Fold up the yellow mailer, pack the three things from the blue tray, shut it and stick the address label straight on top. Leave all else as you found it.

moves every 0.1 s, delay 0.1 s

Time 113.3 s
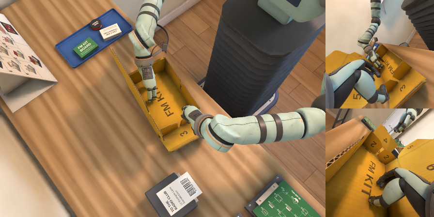C567 R488741367496599489516490402035t513516605i518563605m503563605e500705464 L520712327487599508551514415021t513485591i514440592m505463557e604674321

L503497500507501498500t501499500
Lm500501503
hold
Rt497499500 L499500500500500500500
Li500499501
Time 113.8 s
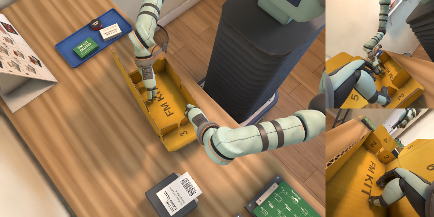C567 R488741367496599489516490402035t513516604i518563605m503563605e500705464 L522711327490598518550521416023t514485590i514436591m505463562e603674321

Lt500502505i500496506m500500506
Lt501510511i500487512m499495521
Lt501519513i502480512m498475538
Lt499521509i504481507m498453537
Lt499516503m499455523
Li503495500m500471508
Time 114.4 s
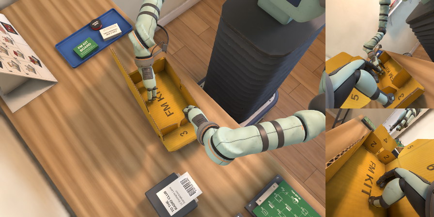C567 R488741367496599489516490402035t513515604i518563605m503563605e500705464 L522711327490598518550521416068t514505604i516413605m503434603e603674321

Lt499504499m500484500
Rt498500501
Lm500495499
L501500498501499500500t500496501i500504501m500503499
L506502491502499501500t500490501i500510501m500510500
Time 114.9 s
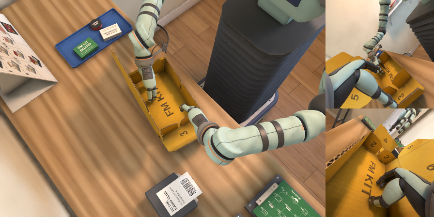C567 R488741367496599489516490402035t513516604i518563605m503563605e500705464 L522711327490598518551521416081t513510603i518412605m503411605e604675321

L513503483503499501500t500489501i500512500m500512500
L519504474505499502500t500487500i500508499m500512500
L522507471506498503500t500489500i500507499m500512500e510510499
L521511473506498503500t500488500i500510500m500512500e506515503
L518515477505499502500t500498500i500502500m500502500e500515505
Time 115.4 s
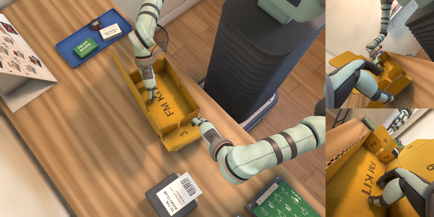C567 R488741367496599489516490402035t513516605i518563605m503563605e500705464 L531713315485595526552530420055t513494605i518426605m503428605e609679320

L512519485505499502500t500492500i500505500m500501500e496514507
L506522492505499502500t500498500m500503500e492514508
Rt498499500 L500522500504500502500t500496500i500505500m500505500e490513510
L494519509504500502500t500497500i500505500m500505500e490514510
L488508518504500502500t500495500m500501500e495515510
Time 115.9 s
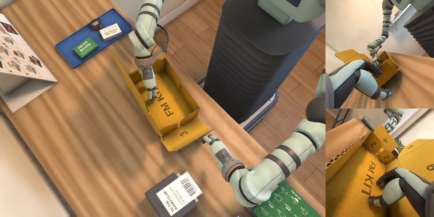C567 R488741367496599489516490402035t513515604i518563605m503563605e500705464 L535724311480591535551541424041t513487605i518434605m503434605e605687325

L484499525505500503500t500487498i500508499m500504499
L483494528507500504500t501481496i500512498m500506499
Rt498500501 L484492527507500504500t500502500i500499500m500501500
L484495527508500504500
L484498526507500504500t499512502m500496501
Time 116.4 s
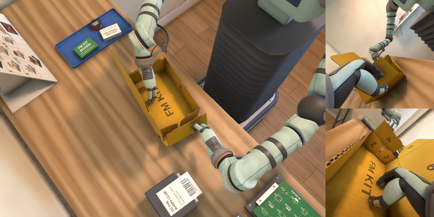C567 R488741367496599489516490402035t513515604i518563605m503563605e500705464 L527723325474585545548552429023t513476603i518442605m503439605e604694330

L484501526504500502500
L484503524501500500500i500497500m500499500
L484504520497500498500
L484505517493500496500i500499500
L488506512488500493500i500501500
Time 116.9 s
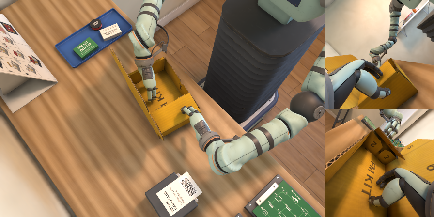C567 R488741367496599489516490402035t513516604i518563605m503563605e500705464 L519724338473584547548554430037t513485605i518436605m503436605e601698334

L492506509484500491500i500501500
Rt499499500 L494506508484500491500
L496507507485500491500
L497507505485500491500
Rt499499501 L497505503487500493500m500501501
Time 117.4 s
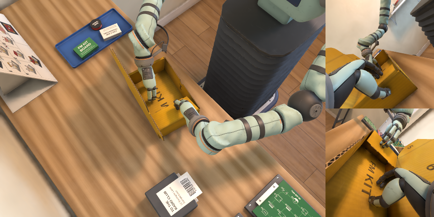C567 R488741367496599489516490402035t513516604i518563605m503563605e500705464 L516728342488597521554524419037t512486605i518436605m503436605e600695333

L498503502493500496500
hold
Lt500498500
hold
L499501500499500499500t500499500i500503501
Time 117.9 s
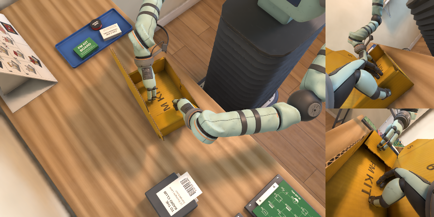C567 R488741367496599489517490402035t513516604i518563605m503563605e500705464 L516729342493599512555513417038t512487605i518436605m503436606e599694333

L500506501495502498500i500504501
L500509501492503498500i500505500m500501499
L501509500491502499500t501496499i500502499m500502499
L501508498492501500500t501491499i500503499m500503499
Rt498499501 L502507497495500502500t501491499m500503500
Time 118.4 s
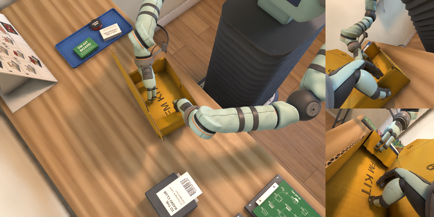C567 R488741367496599489517490402034t514516604i518563605m503563605e500705464 L516733342495600500552502415034t513485604i518440605m503437605e599694333

L502507497497500503500i500503499
L502507497498500503500t500494499i500505499m500503500
L501506497t500494499i500507499m500503499
L501506496499500501500t500494499i500507499m500504499
L502506495499500502500t500493499i500508499m500504499
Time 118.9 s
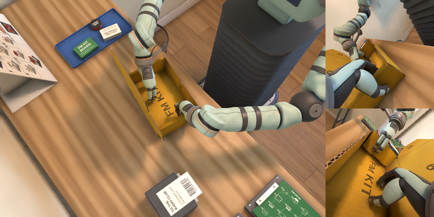C567 R488741367496599489517490402034t513516605i518563605m503563605e500705464 L517736341491599495552500415023t513478604i518443604m503441605e602697333

Rt498498501 L502506495t500493499i500508499
L502506495t500493498i500509498m500503499
L502505495t500493498m500503499
Rt498497500 Lt501491498i499511497m500505499
Rt498496500 L501504497t501492498i499511497m500505499
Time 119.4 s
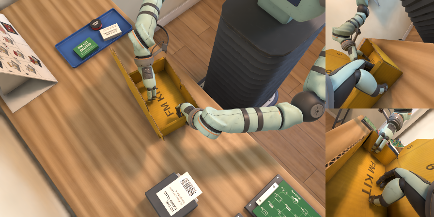C567 R488741367497599489516490402034t513517605i518563605m503563605e500705464 L518737339489599494552501415015t512472602i518445604m503444604e603698333

L501503497t501492498i499512497m500506499
Lt501491497i500512497
Lt501489497i500513496m501506499
Lt501488496
Lt502487495i499514495m501506498
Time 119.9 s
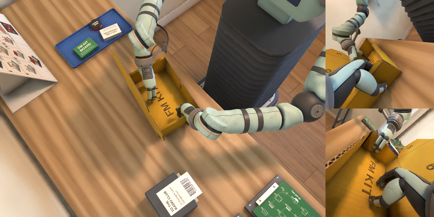C567 R488741367497599489516490402034t513516604i518563605m503563605e500705464 L518738339489599494552501415011t512471603i518448604m503447604e603698333

R500506501t499503501i500495500m500496500 Lt502486495i499514495m500506498
R500498501t499509500i500489500m500490500 Lt502485495i499515495
R499486500t500502500i500498500m501500500 Lt502485494i500515494m500507497
R500473500t501514497i500492498m501496499 Lt502483493i500516493m500508497
R501466501t503524491i499485494m501492497 Lt502481492i499517493m500508497
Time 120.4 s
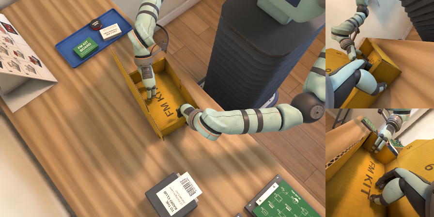C567 R487737367497599489517489402024t513521604i518557605m503558605e498703465 L518738339489599494552501415007t513469602i518450604m504449604e603698333

R502464501t500499500i500499500m500499500
R503466497501499500500t499497502i500500502m500497501 Lt502480492i499517493m500508497
R507468489502497499500t499492503i500505502m500502501 Lt504479491i502518492
R513475477503493499500t501511497i500493498m500496499 Lt504478490
R521487463505489500500t500500501i500499500m500498500 Lt504477489m501508496
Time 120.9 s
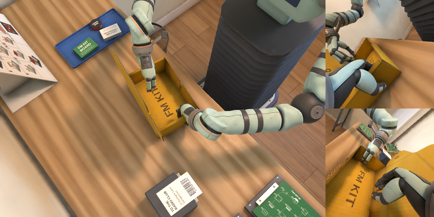C567 R489719364498599490520491402013t513527604i518552605m504554605e493694458 L518738339489599494552500415006t512469603i518452604m503450604e604698333

R527494454506487499500t500506499i500496499m500498500
R528497452506487499500t499494502i500504501m500501501 Li499518491
R526499456504489500500i500503501m500500501
R522502465502494500500
R515504478501498500500t500497501 L501501501
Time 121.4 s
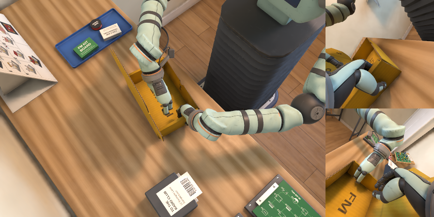C567 R503718340500600500541500409011t513529604i518551605m504553605e503682430 L518738338489599494552501415005t512468602i519452604m504450604e604698333

R507502491
hold
R500498501
hold
R500501501
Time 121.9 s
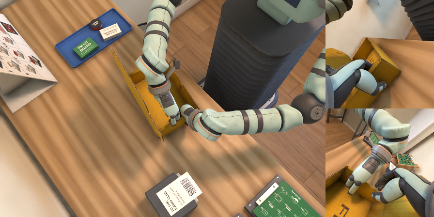C567 R505719335500600500542500409013t513527604i518552605m504552605e506681427 L518738338489599494552501415004t513468602i519452604m504451604e604698333

R499505501
R498508501
R499508501
R500508501
R500508502
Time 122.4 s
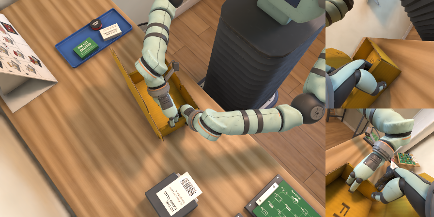C567 R504722335500600500541500409013t513527604i518552605m504552605e507683427 L518738338489599494552501415004t513468602i519452604m504451604e604698333

R500508503
R499511504
R499513505 Lt504479491i498518491m500509496
R498515506m499501500 L501502501
R498517506 L500503501
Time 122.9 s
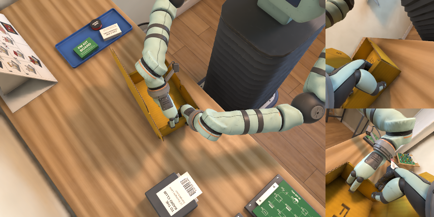C567 R505723335501600498541498409012t513527604i517552605m504551605e507684427 L518738338489599494552501415004t512468602i517452604m503451604e603698333

R498518505502500501500i501500501m499501501 L500504501
R498518505
Ri501500502m500501501
R498517505i501500502
Rm500502501
